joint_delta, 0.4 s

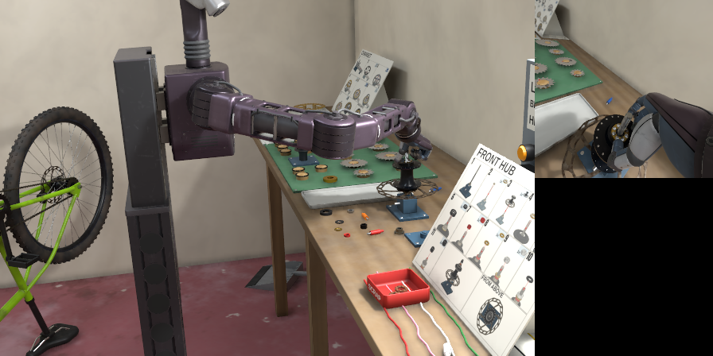R joints 78 45 -82 91 85 -48 29, 569 -85 143, -14 35 -93, 92 39 0, 23, tips 14 15 90, 14 64 92, 5 36 59, -8 34 52, -18 33 47. Torso joints 662. Base. Camera -22 -1746 673, 12 94 -30, 99 -15 -6

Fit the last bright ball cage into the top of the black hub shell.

R534503510509519466509501t499500500i500498500m500500503r500500502l501499502 B500500500
